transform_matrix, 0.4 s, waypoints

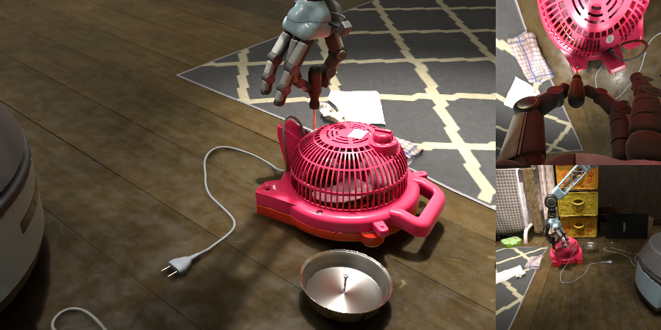R 839 258 217, 5 1 -100, -93 -36 -5, 19, tips 0 -26 175, 30 100 175, 0 17 177, -30 94 176. Camera 545 -824 707, 12 84 -53, 99 -14 1
matrix: 0.358 -0.932 0.050 0.839 -0.934 -0.358 0.010 0.258 0.009 -0.050 -0.999 0.217; gripper: 0.019; thumb: 0.000 -0.026 0.175; index: 0.030 0.100 0.175; middle: 0.000 0.017 0.177; ring: -0.030 0.094 0.176

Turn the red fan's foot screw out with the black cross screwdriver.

matrix: -0.297 -0.952 0.077 0.837 -0.955 0.298 -0.001 0.263 -0.022 -0.074 -0.997 0.225; gripper: 0.004; thumb: 0.000 -0.011 0.170; index: 0.030 0.099 0.175; middle: 0.000 -0.006 0.167
